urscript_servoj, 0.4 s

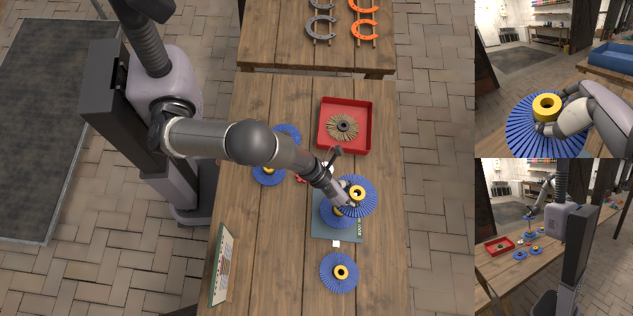R joints 135 23 3 117 34 52 32, 558 -285 256, 74 14 -66, 18 -98 0, 25, tips 13 13 104, 12 64 105, 6 37 53, -9 36 47. Torso joints 846. Base. Camera 282 -510 1141, -6 38 -92, 100 -3 -8
servoj([2.3598, 0.4067, 0.0522, 2.0342, 0.6000, 0.9003, 0.5638])
rq_move(174)
set_thumb([0.013, 0.013, 0.104])
set_index([0.012, 0.064, 0.105])
set_middle([0.006, 0.037, 0.053])
set_ring([-0.009, 0.036, 0.047])
set_torso([0.846])
set_base([0.000, 0.000, 0.0000])

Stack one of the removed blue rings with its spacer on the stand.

servoj([2.1153, 0.4215, 0.1019, 1.9264, 0.4877, 0.9801, 0.6708])
rq_move(223)
set_thumb([0.014, 0.029, 0.102])
set_index([0.014, 0.048, 0.102])
set_ring([-0.009, 0.035, 0.047])
set_base([0.000, 0.000, -0.0003])
